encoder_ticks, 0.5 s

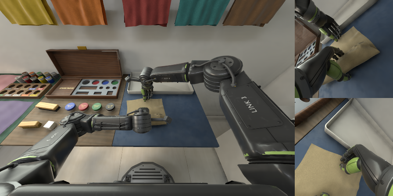R joints 96 5 -117 71 -92 59 -111, 538 18 818, -34 0 -94, 94 1 -34, 6, tips 15 36 124, 21 58 125, 4 57 125, -12 58 122, -28 60 109. L joints 53 19 -80 124 19 -109 89, 373 11 815, 1 0 -100, -100 -6 -1, 77, tips 15 -8 124, 21 -99 125, 4 -100 125, -13 -90 122, -27 -83 111. Torso joints 363. Base. Head 0 49. Camera 100 1 1329, 66 0 -75, 0 -100 0
3144,2104,712,2857,1002,2722,787,6,15,36,124,21,58,125,4,57,125,-12,58,122,-28,60,109,2652,2265,1134,3464,2268,805,3060,77,15,-8,124,21,-99,125,4,-100,125,-13,-90,122,-27,-83,111,363,0,0,2048,2049,2602

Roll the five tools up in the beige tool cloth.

3141,2103,711,2854,1002,2722,786,10,15,35,124,22,65,127,4,57,125,-12,58,122,-28,60,109,2653,2266,1132,3461,2262,810,3059,73,15,-13,124,21,-99,125,4,-101,125,-13,-83,122,-28,-90,109,363,0,0,2048,2049,2602
